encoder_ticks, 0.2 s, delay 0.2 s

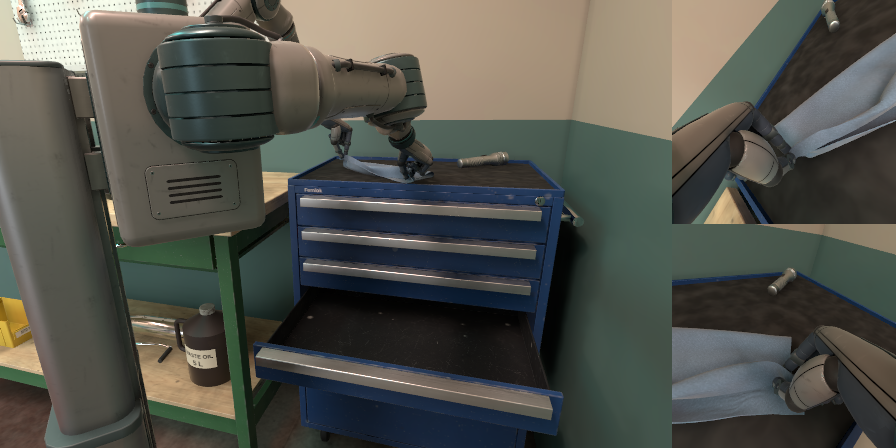R joints 92 -17 75 43 -97 -57 110, 647 260 401, 7 45 -89, 98 -18 -2, 0, tips 16 43 120, 17 58 121, 7 33 70, -7 28 64, -17 31 57. L joints 141 14 -36 91 79 -30 -70, 573 503 437, 6 1 -100, -97 -24 -6, 0, tips 16 -44 120, 17 -58 122, 7 -33 70, -8 -29 64, -17 -31 57. Torso joints 832. Camera -15 -597 606, 43 85 -30, 89 -46 -2
3090,1849,2904,2543,944,1396,3304,0,16,43,120,17,58,121,7,33,70,-7,28,64,-17,31,57,3654,2206,1640,3086,2942,1710,1248,0,16,-44,120,17,-58,122,7,-33,70,-8,-29,64,-17,-31,57,832

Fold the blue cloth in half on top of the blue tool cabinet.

3082,1841,2903,2526,945,1399,3294,0,19,67,107,22,29,109,7,32,70,-8,28,63,-17,31,58,3645,2209,1643,3077,2941,1710,1252,0,19,-69,106,22,-30,108,7,-32,70,-8,-29,63,-17,-31,57,832
